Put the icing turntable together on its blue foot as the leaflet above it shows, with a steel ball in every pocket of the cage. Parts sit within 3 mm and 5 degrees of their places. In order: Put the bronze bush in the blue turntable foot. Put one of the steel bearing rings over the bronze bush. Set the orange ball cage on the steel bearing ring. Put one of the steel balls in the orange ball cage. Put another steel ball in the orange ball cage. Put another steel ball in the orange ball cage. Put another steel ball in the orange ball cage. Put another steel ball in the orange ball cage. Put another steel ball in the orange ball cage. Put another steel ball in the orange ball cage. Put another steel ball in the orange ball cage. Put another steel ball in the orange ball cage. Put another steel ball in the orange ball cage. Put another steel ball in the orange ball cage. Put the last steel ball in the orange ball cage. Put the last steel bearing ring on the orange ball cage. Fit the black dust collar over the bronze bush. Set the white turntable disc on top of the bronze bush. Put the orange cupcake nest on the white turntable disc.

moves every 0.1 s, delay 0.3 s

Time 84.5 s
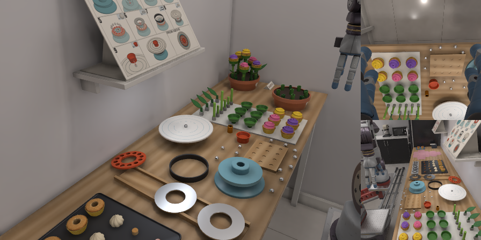C528 R636586478500600500447500415126t518426647i518574647m482574647r482426647e615504388

hold
R493498502t500504500i500496500m500496500r500504500
R481496506t500507500i500493500m500493500r500507500
R469494511t500510500i500490500m500490500r500510500
R460492515t500510500i500490500m500490500r500510500
R454490517t500509500i500490500m500490500r500510500
R452490518t500507500i500489500m500489500r500511500
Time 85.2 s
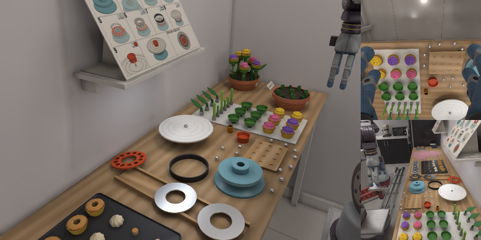C528 R631585480501600500447500415121t518432647i518568647m482568647r482432647e614504388

R453491518t500505500i500489500m500489500r500511500
R453491517t500505500i500489500m500489500r500511500
R453491516t500506500i500496500m500496500r500504500
R452491515t500507500i500496500m500496500r500504500
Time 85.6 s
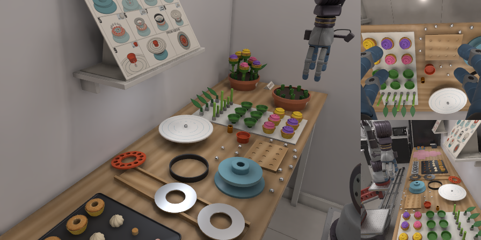C528 R611581487501600500447501415097t518443647i518555647m482555647r482445647e610505392

R451492514t500508500i500497500m500497500r500503500
R451492513i500485499m500485499r500515499
R451492512t500498500i500500499m500500499r500500499
R451492511t500499500i500501500m500501500r500499500
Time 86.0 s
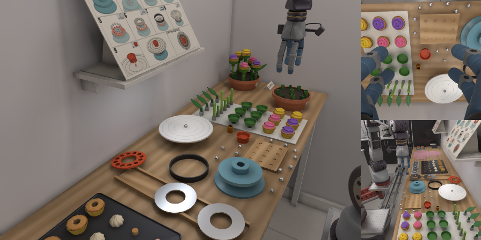C528 R590577493501600500447501415082t518450647i518548647m482548647r482452647e605507398

R451492509t500502500i500499500m500499500r500501500
R451492508t500503499i500502500m500502500r500498500
R455493506
R463495505
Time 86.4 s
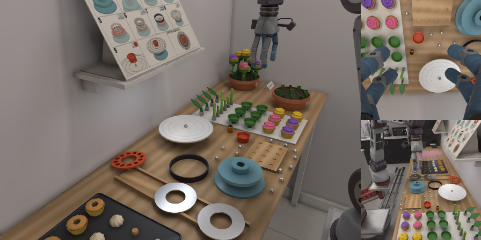C528 R568574497501600500447501415077t518452647i518544647m482544647r482456647e597510405

R476496503
R490499501
hold
hold
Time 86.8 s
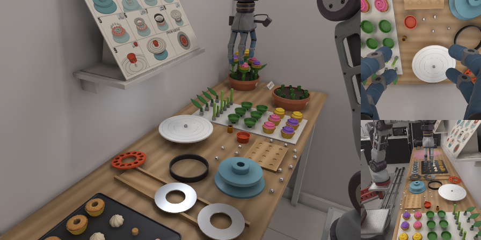C528 R551571499501600500447501415074t518454646i518545646m482545646r482455646e589514412

hold
R500501500
R499504501e499505501
R499509501e498510501
R499515501e498513501
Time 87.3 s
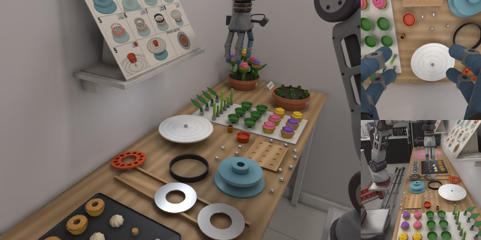C528 R549571499500600500447501415075t518454646i518545646m482545646r482455646e588515412

R500518500e498515500
R500523500e498517499
R500526500e498518499
R500525500e498518499
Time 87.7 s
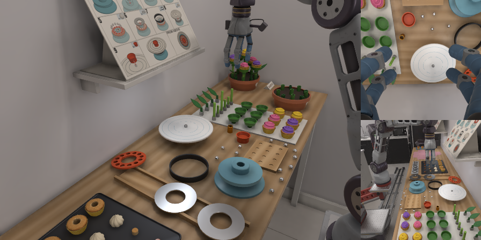C528 R549576499500600500447500415075t518454646i518545646m482545646r482455646e587518412

R500522500e498519500
R501520500e498519500
R501520499e499519500
R500521499e499519499
